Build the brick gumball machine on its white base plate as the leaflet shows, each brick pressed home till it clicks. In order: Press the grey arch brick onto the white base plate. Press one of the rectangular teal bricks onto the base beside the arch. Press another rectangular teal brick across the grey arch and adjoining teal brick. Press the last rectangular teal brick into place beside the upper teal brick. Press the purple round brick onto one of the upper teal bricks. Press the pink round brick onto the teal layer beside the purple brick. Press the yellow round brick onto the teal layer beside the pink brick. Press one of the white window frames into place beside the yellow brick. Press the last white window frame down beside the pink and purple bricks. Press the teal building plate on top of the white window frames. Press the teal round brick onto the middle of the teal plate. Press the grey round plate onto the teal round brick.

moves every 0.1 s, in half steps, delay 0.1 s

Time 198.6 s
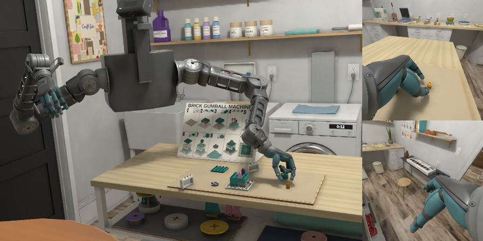C512 R386558618542591503506500400096t515488623i521606624m504606625r487607622e320579688 L596646633504584446400500493015t515475625i515432626m506456574r490460566e585568739

L502524479
L501518486
L500510494
hold
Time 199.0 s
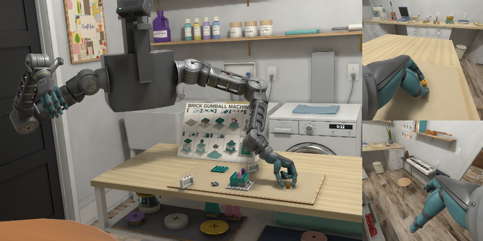C512 R386558618542591503506500400096t515488623i521606624m504606625r487607622e320579688 L596651629504584446400500493015t515475625i515432626m506456574r490460566e584570734

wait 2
Lt500494500i500506500
hold
Lt500494500i500507500
Lt500494500i500507500
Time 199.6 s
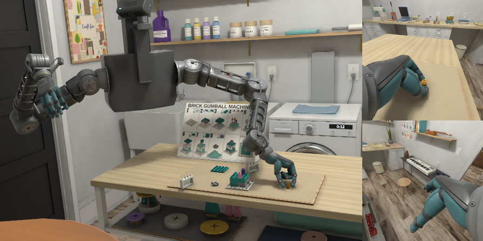C512 R386558618542591503506500400096t515488623i521606624m504606625r487607622e320579688 L596651629504584446400500493009t515470625i515436626m506456574r490460566e584571734

Lt500495500i501507500
Lt500498499i500503499
Lt501493497i502508497m500500499r500500499
Lt501487496i502513495m500500497r500500497
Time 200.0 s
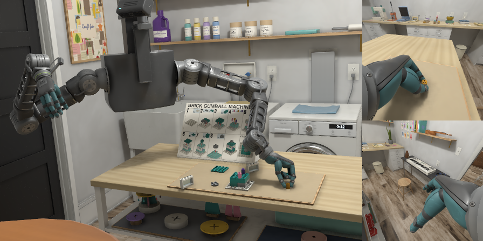C512 R386558618542591503506500400096t515488623i521606624m504606625r487607622e320579688 L596651629504584446400500493005t515468625i515440627m506456574r490460566e584571734

Lt502484495i503515495
Li502514495m500500497r500500497
L500490500m500500497r500500497
L500474500500502500500i502515494m500500497r500500497
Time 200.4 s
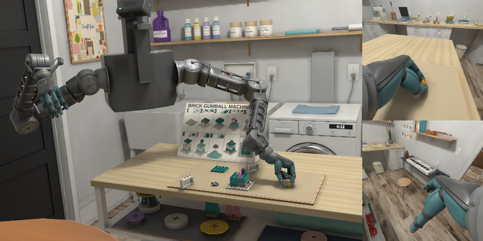C512 R386558618542591503506500400096t515488623i521606624m504606625r487607622e320579688 L596651629504584446400500493003t515467624i516441626m506456571r490460563e584571734

L497450500500504500500m500500497r500500497
L493428501500506500500
L476414506500512500500i502514495m500500497r500499497
L451418515500518500500
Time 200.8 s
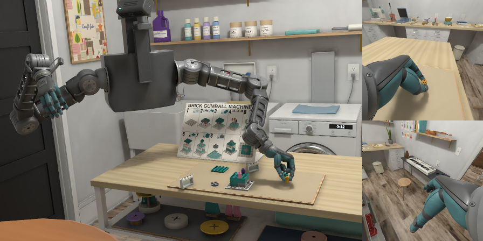C512 R386558618542591503506500400096t515488623i521606624m504606625r487607622e320579688 L595642629503584446400500496003t515467624i516442625m506456567r490460559e585567737

L423436523500524500500m500500497r500499498
L404462526500526500500e507476529
L393482529501528501500m500499498r500499499
L391494530500528503500
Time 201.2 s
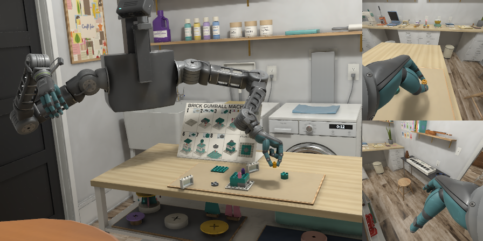C512 R386558618542591503506500400096t515488623i521606624m504606625r487607622e320579688 L582629633495584446401501510003t515467624i516442626m507456564r490459557e588561744

L394504530499526501500
L400512527500526500500m500500499r500499499
L411514522500524500500
L430516519500522500500
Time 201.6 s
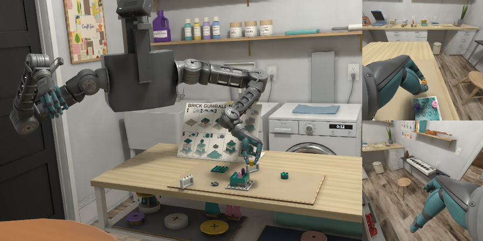C512 R386558618542591503506500400096t515488623i521606624m504606625r487607622e320579688 L560629639485584448404500528004t515467624i516442626m507455563r490458556e588562746

L450516514500518500500
L470516509501514501500
L487512504501510501500
hold
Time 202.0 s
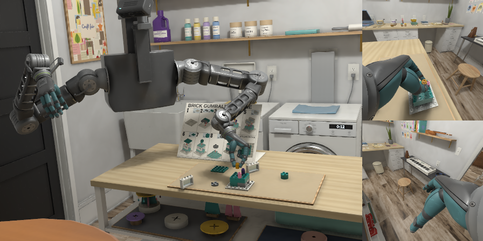C512 R386558618542591503506500400096t515488623i521606624m504606625r487607622e320579688 L548632642478584450409500540004t515467624i516442626m507455563r490457555e587563746

hold
hold
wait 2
L501508499
L501518499499500499500
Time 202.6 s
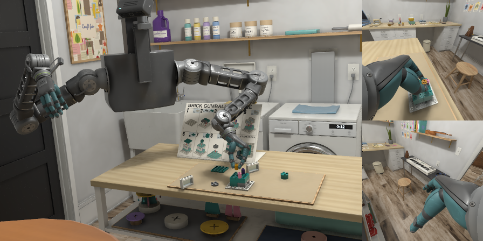C512 R386558618542591503506500400096t515488623i521606624m504606625r487607622e320579688 L548633642477584451409499542004t515467624i516442626m507455563r490457555e587563747

L501524499500500497500
L500522500e498504489
L500518500
L501514499
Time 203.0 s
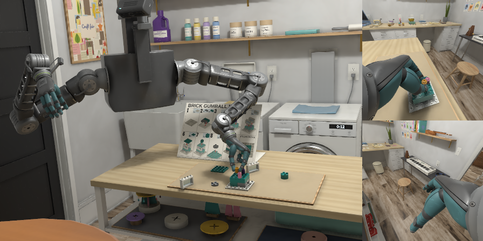C512 R386558618542591503506500400096t515488623i521606624m504606625r487607622e320579688 L548637642478584451409501542004t515467624i516442626m507455563r490457555e587565746

L500510500
L500504500
L500502500
L501502501
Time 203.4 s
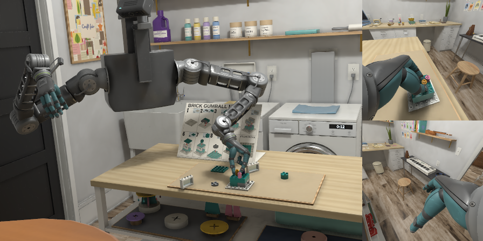C512 R386558618542591503506500400096t515488623i521606624m504606625r487607622e320579688 L548639642478584451409501542004t515467624i516442626m507455563r490457555e587565745

hold
L499500501
L497502500
hold
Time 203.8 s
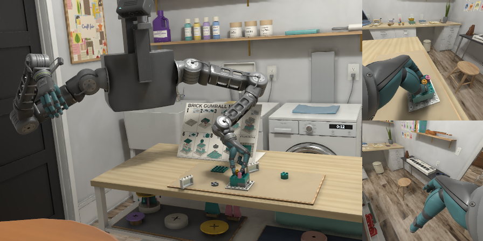C512 R386558618542591503506500400096t515488623i521606624m504606625r487607622e320579688 L549639642478584451409501542004t515467624i516442626m507455563r490457555e587565745

L499502499
L500500497
L502500496
L503500497
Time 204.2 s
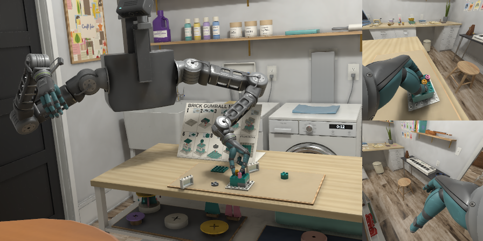C512 R386558618542591503506500400096t515488623i521606624m504606625r487607622e320579688 L548639642478584451409501542004t515467624i516442626m507455563r490457555e587565745

L503500500
L503500503
L501500504
L498500504
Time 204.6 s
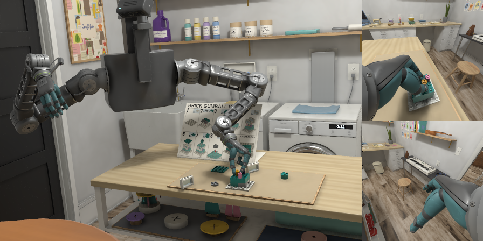C512 R386558618542591503506500400096t515488623i521606624m504606625r487607622e320579688 L549639642478584451409501542004t515467624i516442626m507455563r490457555e587565745

L497502503
L497502500
L499502499
hold
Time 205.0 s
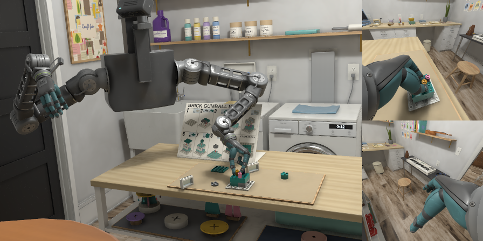C512 R386558618542591503506500400096t515488623i521606624m504606625r487607622e320579688 L549639642478584451409501542004t515467624i516442626m507455563r490457555e587565745

hold
Lt501492498i501507498
Lt500501500i500501500
Lt500502500i500498500
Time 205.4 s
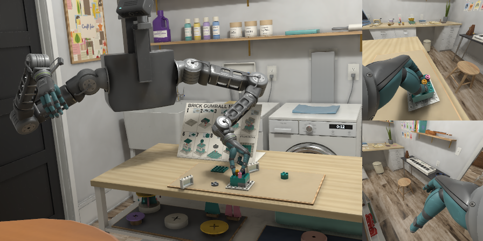C512 R386558618542591503506500400096t515488623i521606624m504606625r487607622e320579688 L549639642478584451409501542004t515467624i516441626m507455563r490457555e587565745

Lt500504500i500496500
Lt500505500i499493499m500500502r500501503
Lt499506500m500503504r500502506
Lt499505500i499497500m500500505r500503507
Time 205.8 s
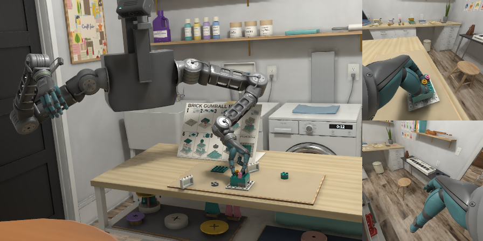C512 R386558618542591503506500400096t515488623i521606624m504606625r487607622e320579688 L549639642478584451409501542009t516470624i515437626m507455563r490457556e587565745

Lt499504500m500500504r500501506
L500492500503500497500t500499500i500501500m499500507r500500504
L499480499507500493500r500500503
L494470497513498488500t500497500m500500505
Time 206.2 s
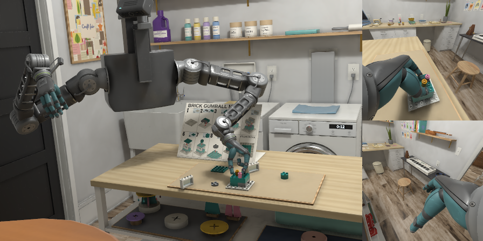C512 R386558618542591503506500400096t515488623i521606624m504606625r487607622e320579688 L549639642478585452409501542015t515475624i515433626m507457569r490460564e587565745

L490468498520498484500
L484476501523500484500t500499500
L480486505522500485500
L479498506517500486500
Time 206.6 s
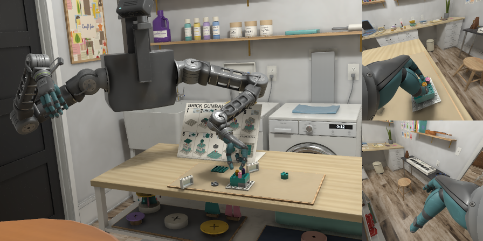C512 R386558618542591503506500400096t515488623i521606624m504606625r487607622e320579688 L547634643487592462409505542012t515472624i515434625m507457574r490460566e586565740

L483506505513500491500
L490512504507500493500
L496518504504498496500
L497520506
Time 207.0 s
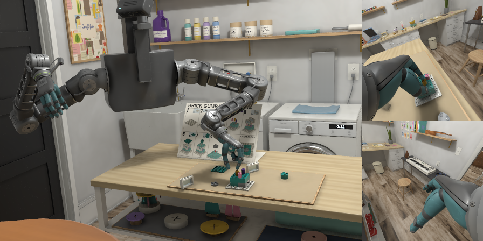C512 R386558618542591503506500400096t515488623i521606624m504606625r487607622e320579688 L544634644494595471410507543012t515472624i515434625m507457574r490460566e585567734

L498518504
L496514504
L496508501
L496502501e503492497
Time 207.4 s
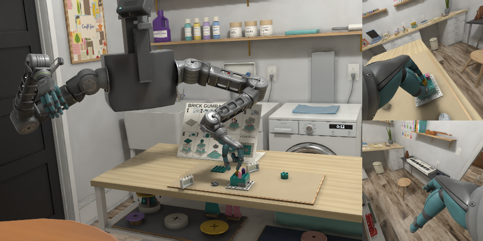C512 R386558618542591503506500400096t515488623i521606624m504606625r487607622e320579688 L544635644496596471410509542011t515472624i515435625m507457574r490460566e584568733

L497494500i500500501
L499490499
Li500501500
hold
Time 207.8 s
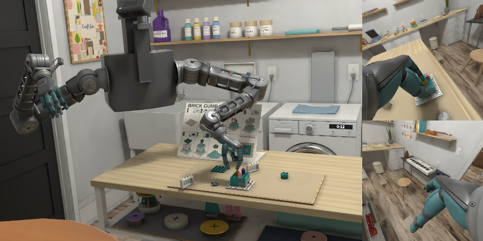C512 R386558618542591503506500400096t515488623i521606624m504606625r487607622e320579688 L544634644495596472410508542012t515472624i515434626m507457574r490460566e585567733

hold
hold
L496496501499508501500t500506500i500494500
L490492501500516503500t500517500i500482500
L482492501501526504500t500525500i500475500
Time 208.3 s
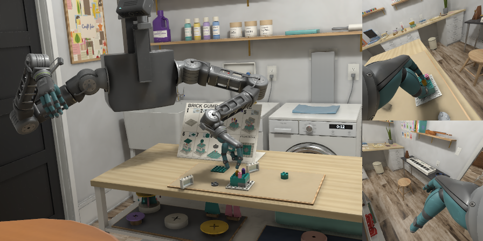C512 R386558618542591503506500400096t515488623i521606624m504606625r487607622e320579688 L543633644493596472411507545017t515475624i515431626m507456574r490460566e585567733

L476494498500532506500t500520500
L476498498500536506500
L479498501500538506500
L480500499501540507500i500499500
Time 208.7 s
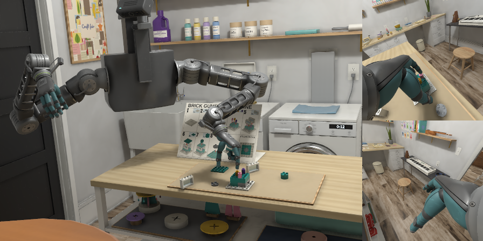C512 R386558618542591503506500400096t515488623i521606624m504606625r487607622e320579688 L539632644484595475423504563050t515498625i515409626m507456574r490460566e586564738

L477498499501540507500
L473500498501540507500
L470500497501540507500
L470502497501540507500
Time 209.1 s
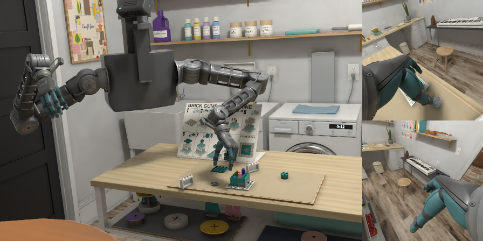C512 R386558618542591503506500400096t515488623i521606624m504606625r487607622e320579688 L533632644474595482443500582051t515499625i515408626m507457574r490460566e587561742

L470502497501538507500e503488500
L469502499500538508500e503486497
L469502499500540508500
L469504499501540507500
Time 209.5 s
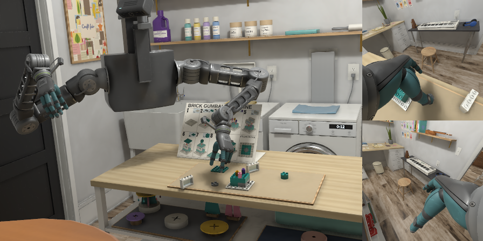C512 R386558618542591503506500400096t515488623i521606624m504606625r487607622e320579688 L527632644465593490467497594051t515498625i515408626m507457574r490460566e588559742

L468506497500540506500
L468508497500540506500
L468506497501540507500
L468508497501540507500
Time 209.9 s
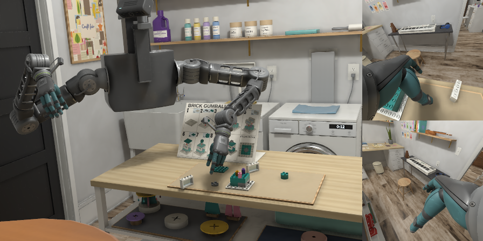C512 R386558618542591503506500400096t515488623i521606624m504606625r487607622e320579688 L520634644460592501495496600051t515498625i515408626m507456574r490460566e588558739

L468508497501540507500
L469510499500540506500
L469510499500540506500e492498459
L470510497501540507500
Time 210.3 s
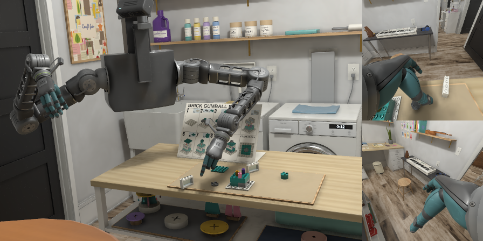C512 R386558618542591503506500400096t515488623i521606624m504606625r487607622e320579688 L514635644458590513522496597051t515498625i515408626m507457574r490460566e587557733

L469510496501540507500
L472510499501540507500
L475508499500540506500
L479506498500538506500
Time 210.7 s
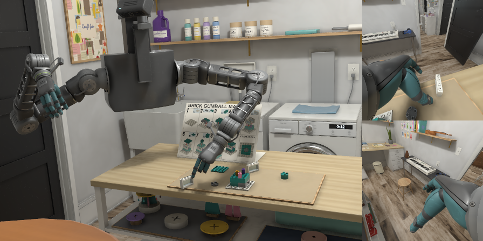C512 R386558618542591503506500400096t515488623i521606624m504606625r487607622e320579688 L508637644459588525548497588051t515498625i515408626m507457574r490460566e584560725

L480508496500536506500
L475512499500530506500
L470514500500526506500
L477514502500520503500
